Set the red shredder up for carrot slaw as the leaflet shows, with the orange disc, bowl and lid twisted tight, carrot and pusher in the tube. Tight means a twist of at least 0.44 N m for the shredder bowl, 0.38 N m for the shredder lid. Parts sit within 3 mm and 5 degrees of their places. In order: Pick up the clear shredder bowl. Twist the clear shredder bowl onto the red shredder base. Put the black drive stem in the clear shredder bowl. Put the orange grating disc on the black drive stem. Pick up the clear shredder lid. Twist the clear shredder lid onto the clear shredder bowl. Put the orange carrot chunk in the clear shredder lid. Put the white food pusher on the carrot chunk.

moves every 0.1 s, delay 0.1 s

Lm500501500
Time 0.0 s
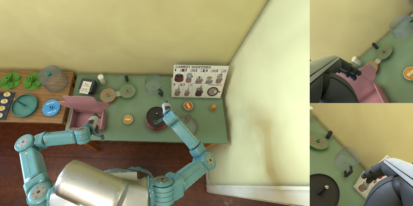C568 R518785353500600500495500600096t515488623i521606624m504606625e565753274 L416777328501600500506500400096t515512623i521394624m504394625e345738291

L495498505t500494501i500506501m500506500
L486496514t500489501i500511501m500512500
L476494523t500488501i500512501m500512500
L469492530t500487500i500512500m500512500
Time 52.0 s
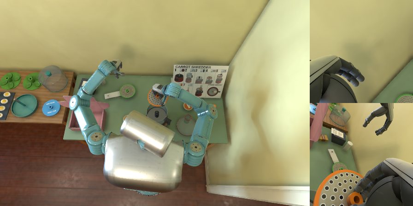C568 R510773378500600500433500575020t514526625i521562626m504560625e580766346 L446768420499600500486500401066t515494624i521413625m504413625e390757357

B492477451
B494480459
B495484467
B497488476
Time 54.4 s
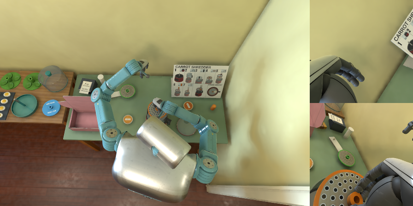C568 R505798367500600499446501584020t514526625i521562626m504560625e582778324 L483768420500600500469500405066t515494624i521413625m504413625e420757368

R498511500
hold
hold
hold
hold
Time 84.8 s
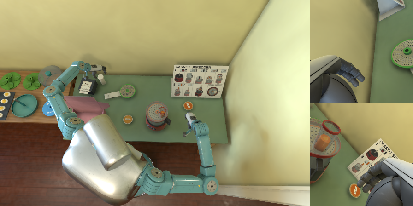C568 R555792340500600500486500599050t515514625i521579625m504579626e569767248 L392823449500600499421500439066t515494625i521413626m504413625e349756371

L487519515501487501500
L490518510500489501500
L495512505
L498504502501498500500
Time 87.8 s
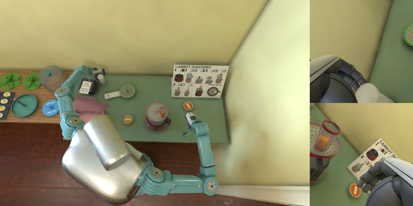C568 R555792340500600500486500599050t515514625i521579625m504579626e569767248 L387842456500600500434500425045t516487625i521426626m504427626e361767374

L502494499t500485498i499507499m500504499
L505482497500501500500t501485498i499510498m500507498
L511472492500502500500
L520468485500503500500
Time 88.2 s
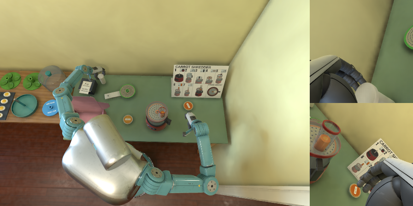C568 R555793340500600500486500599050t515514625i521579625m504579626e569767248 L389838455500600500433500426043t515484624i521426625m503426626e358765374

L529468479500504500500e479475494
L536469474500504500500
L539470471499505500500
L541472469499505500500
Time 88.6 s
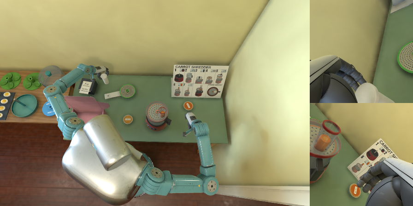C568 R555793340500600500486500599050t515514625i521579625m504579626e569767248 L401825446499600500429500430043t516485624i521426625m503427625e350756371

L542473470499505499500
L542474470499505499500
L542474470500505499500
L542474469500505500500
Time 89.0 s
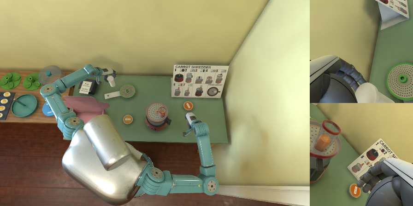C568 R555792340500600500486500599050t515514625i521579625m504579626e569767248 L418813433500600500424500435043t516485624i521426625m503427625e347752371

L542474469499505500500
L542474470499505500500
L542475470500505500500
L542475469500505499500e519500513
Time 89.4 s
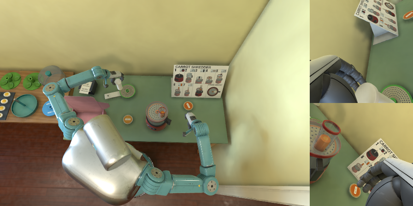C568 R555792340500600500486500599050t515514625i521579625m504579626e569767248 L436803421499600500420499440043t516485624i521426625m503427625e351752373

L542474469499505499500
L541474469499505500500
L542475470500505500500
L542475470500505500500
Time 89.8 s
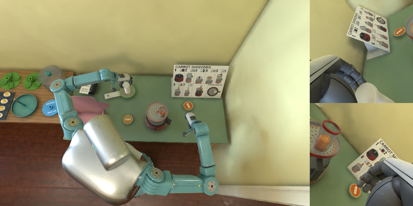C568 R555792340500600500486500599050t515514625i521579625m504579626e569767248 L453792408500600500416500446043t516485624i521426625m503427625e360753379

L542475469500505500500
L541474469500505500500t499485498m501506499
L541474469500505500500e544491513
L542475470500505500500e546488511
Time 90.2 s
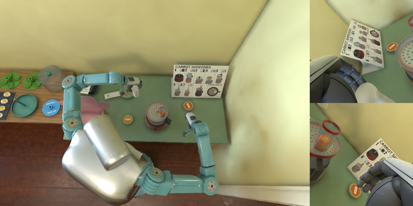C568 R555792340500600500486500599050t515514625i521579625m504579626e569767248 L470781395500600500412500452043t515485624i521426625m504427626e377753386

L542475470500505500500
L542475469499505500500
L542475469500505499500
L542476469500504499500
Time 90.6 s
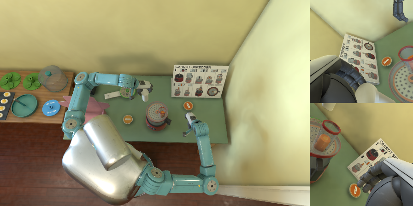C568 R555792340500600500486500599050t515514625i521579625m504579626e569767248 L488771382499600499409499459043t514485624i521426625m504427626e397747389

L540478470500504500500t502485498
L539480471500504500500
L535485474500504499500
L530491478500504499500
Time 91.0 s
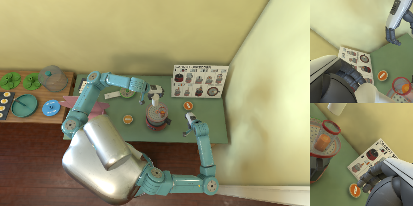C568 R555792340500600500486500599050t515514625i521579625m504579626e569767248 L505762370499600499407499464043t515485625i521426625m504427626e417741387

L524497482
L520501485500502500500e519494492
L515503489500502500500
hold
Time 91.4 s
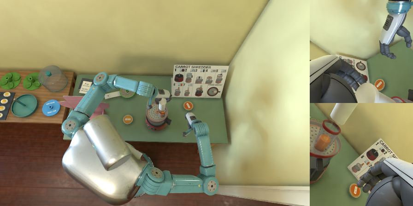C568 R555793340500600500486500599050t515514625i521579625m504579626e569767248 L514761362499600499405499468043t515485625i521426625m504427626e428739383

hold
hold
hold
L499504497501500500500
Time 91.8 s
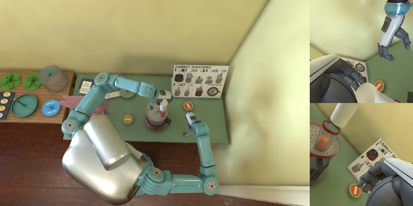C568 R555792340500600500486500599050t515514625i521579625m504579626e569767249 L515761362500600499405499468043t515485625i521426625m504427626e430738382

L498508494502500501500
L497511495
L499513498
L500516499
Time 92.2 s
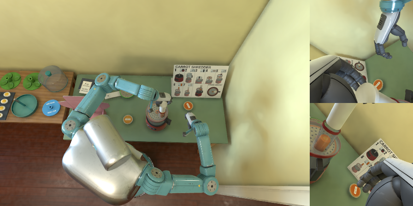C568 R555792340500600500486500599050t515514625i521579625m504579626e569767248 L515765360499600501405499468043t515485625i521426625m504427626e430739382

L500518500
L500517500
L500515500
L500513500
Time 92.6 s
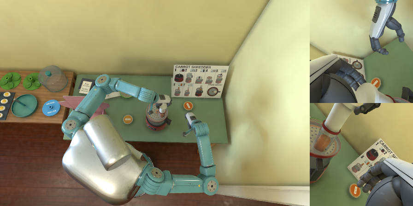C568 R555792340500600500486500599050t515514625i521579625m504579626e569767248 L515772360499600501405499468043t515485625i521426625m504427626e429744382

L500511500
L500506500
hold
hold
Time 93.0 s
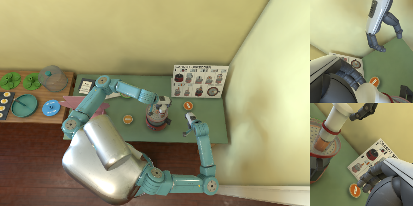C568 R555792340500600500486500599050t515514625i521579625m504579626e569767248 L515776360499600501405499468043t515485625i521426625m504427626e428746382

L500500500t500489498i500506499m500505498
Lt500496500i500502500m500502500
Lt500501500i500499500m500499500
Lt500501500i500499500m500498500
Lt500501500i500498500m500498500
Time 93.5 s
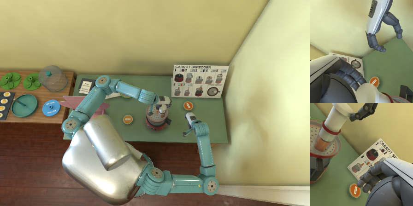C568 R555792340500600500486500599050t515514625i521579625m504579626e569767248 L515776360499600501405499468046t515487625i521425625m504426626e428746382

Lt500502500i500498500m500498500
Lt500505500i500494500m500493500
Lt500509500i500489500m500488500
Lt500506500
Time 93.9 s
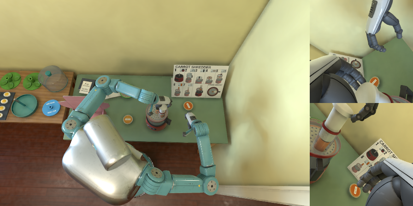C568 R555792340500600500486500599050t515514625i521579625m504579626e569767248 L515776360499600501405499468055t515490625i521420625m504420626e428746382

Lt500502500
hold
hold
L500498500
L500488500
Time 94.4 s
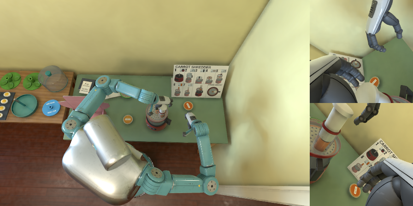C568 R555792340500600500486500599050t515514625i521579625m504579626e569767248 L515776360499600501405499468066t515494625i521413625m504413626e428746382

L498478500
L489473502
L477475504
L466484506
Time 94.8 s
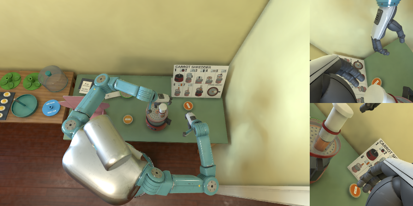C568 R555793340500600500486500599050t515514625i521579625m504579626e569767248 L512767360499600501405499468066t515494625i521413625m504413626e428742383

L461493507
L463499507
L469500505e470499508
L475499504e477499505
